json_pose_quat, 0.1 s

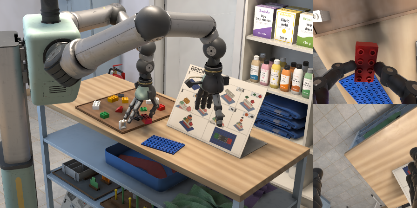R 550 -302 1143, 0 0 -100, 0 100 0, 126, tips 0 -75 145, 23 74 147, 0 74 147, -23 74 147. L 442 159 942, 1 0 -100, 99 13 1, 25, tips 0 22 144, 23 -86 142, 0 -20 146, -23 -86 142. Base. Camera -65 -1720 1835, 26 88 -39, 96 -28 1
{"right": {"position": [0.550, -0.302, 1.143], "rotation": [0.001, 0.000, -1.000, 0.000], "gripper": 0.126, "thumb": [0.000, -0.075, 0.145], "index": [0.023, 0.074, 0.147], "middle": [0.000, 0.074, 0.147], "ring": [-0.023, 0.074, 0.147]}, "left": {"position": [0.442, 0.159, 0.942], "rotation": [0.004, 0.660, 0.751, 0.001], "gripper": 0.025, "thumb": [0.000, 0.022, 0.144], "index": [0.023, -0.086, 0.142], "middle": [0.000, -0.020, 0.146], "ring": [-0.023, -0.086, 0.142]}, "base": [0.000, 0.000, 0.000]}

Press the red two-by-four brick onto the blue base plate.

{"right": {"rotation": [0.000, 0.000, -1.000, 0.000]}, "left": {"position": [0.451, 0.123, 0.944], "rotation": [0.007, 0.599, 0.801, 0.003], "gripper": 0.010, "thumb": [0.000, -0.004, 0.133], "index": [0.023, -0.085, 0.143], "middle": [0.000, 0.018, 0.124], "ring": [-0.023, -0.085, 0.143]}}
